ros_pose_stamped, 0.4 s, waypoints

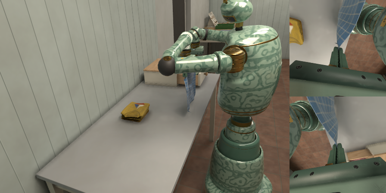R 338 -124 1078, 0 -5 -100, 100 1 0, 2. L 335 117 1085, 0 5 -100, -100 1 0, 2. Base. Camera -34 1318 1558, 44 -79 -43, -89 -44 -9
right_pose: {position: {x: 0.3376, y: -0.1242, z: 1.0777}, orientation: {x: 0.705, y: 0.709, z: -0.016, w: 0.017}}
right_gripper: {position: 0.0020}
left_pose: {position: {x: 0.3350, y: 0.1171, z: 1.0846}, orientation: {x: -0.702, y: 0.712, z: 0.018, w: 0.020}}
left_gripper: {position: 0.0019}
base: {forward: 0.0000, left: 0.0000, turn_left: 0.000}

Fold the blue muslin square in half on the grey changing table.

right_pose: {position: {x: 0.3639, y: -0.1253, z: 1.0501}, orientation: {x: 0.701, y: 0.712, z: -0.027, w: 0.007}}
right_gripper: {position: 0.0049}
left_pose: {position: {x: 0.3610, y: 0.1193, z: 1.0610}, orientation: {x: -0.699, y: 0.714, z: 0.030, w: 0.011}}
left_gripper: {position: 0.0000}
